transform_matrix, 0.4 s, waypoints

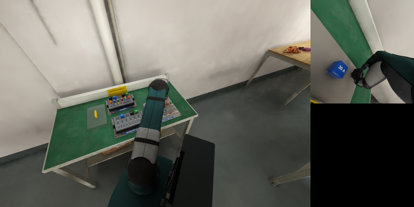R 191 -720 843, -31 -24 -92, 63 -78 -1, 13, tips 15 27 124, 15 65 125, 7 44 68. Base. Head -68 46. Camera -30 98 1618, 26 -64 -72, -93 -38 0
matrix: 0.716 0.625 -0.311 0.191 0.576 -0.781 -0.242 -0.720 -0.395 -0.006 -0.919 0.843; gripper: 0.013; thumb: 0.015 0.027 0.124; index: 0.015 0.065 0.125; middle: 0.007 0.044 0.068
base: 0.000 0.000 0.000
head: -1.184 0.804

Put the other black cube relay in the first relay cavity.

matrix: 0.887 0.424 -0.183 0.190 0.414 -0.905 -0.092 -0.721 -0.205 0.005 -0.979 0.841; gripper: 0.000; thumb: 0.015 0.031 0.123; index: 0.016 0.060 0.124; middle: 0.007 0.045 0.064
head: -1.182 0.804
